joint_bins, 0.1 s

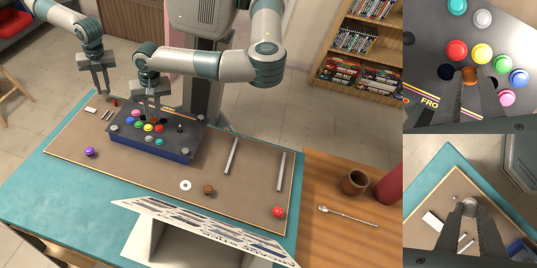R joints 73 56 -82 131 -101 92 38, 456 -262 71, 0 0 -100, -60 80 0, 23. L joints 91 15 -100 106 -92 80 -53, 527 -13 86, 0 0 -100, 59 -81 0, 23. Torso joints 715. Base. Camera 1128 320 825, -62 -15 -77, -32 94 8

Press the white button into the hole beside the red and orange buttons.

130 128 130 128 131 130 128 0 128 128 128 128 128 128 128 0 128 128 128 128
